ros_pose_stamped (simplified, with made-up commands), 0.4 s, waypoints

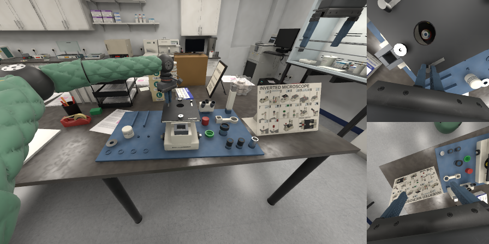R 678 -528 1377, 0 0 -100, 0 100 0, 110. L 830 69 1070, 0 0 -100, -73 68 -1, 12. Base. Head -1 36. Camera 150 -6 1416, 80 -2 -60, -3 -100 0
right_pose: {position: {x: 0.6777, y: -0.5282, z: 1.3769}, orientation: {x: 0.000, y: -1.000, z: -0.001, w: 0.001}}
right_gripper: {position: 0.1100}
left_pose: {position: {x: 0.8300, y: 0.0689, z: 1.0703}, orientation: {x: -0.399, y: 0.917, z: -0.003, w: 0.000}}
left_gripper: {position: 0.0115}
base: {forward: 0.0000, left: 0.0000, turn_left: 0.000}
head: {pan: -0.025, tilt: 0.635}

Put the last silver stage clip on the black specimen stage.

right_pose: {position: {x: 0.6778, y: -0.5280, z: 1.3769}, orientation: {x: 0.000, y: -1.000, z: 0.000, w: 0.000}}
left_pose: {position: {x: 0.8292, y: 0.0689, z: 1.0689}, orientation: {x: -0.399, y: 0.917, z: -0.003, w: 0.000}}
left_gripper: {position: 0.0315}
base: {forward: 0.0001, left: 0.0002, turn_left: 0.000}
